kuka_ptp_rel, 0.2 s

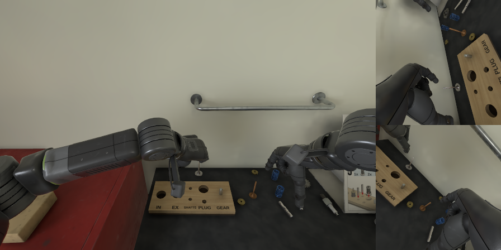R joints 95 51 -68 116 71 -82 44, 505 -167 162, 0 0 -100, 94 33 0, 71, tips 15 -12 123, 15 106 124, 7 43 74, -10 40 67, -21 39 60. L joints 96 36 -78 108 56 -68 4, 574 77 138, 46 26 -85, -49 87 0, 50, tips 15 -2 124, 15 -90 126, 6 -43 74, -10 -40 66, -21 -39 59. Torso joints 193. Base. Head 9 20. Camera 164 13 503, 87 14 -48, 15 -99 -2

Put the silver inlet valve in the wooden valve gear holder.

R: GRIP(71.5)
L: PTP_REL {A1 -0.59, A2 -1.14, A3 -0.30, A4 -1.64, A5 -1.09, A6 1.45, A7 -0.91}
L: GRIP(45.2)
L: SET_thumb({thumb_x 0.1, thumb_y -4.6, thumb_z 0.3})
L: SET_index({index_x 0.1, index_y 2.7, index_z 0.2})
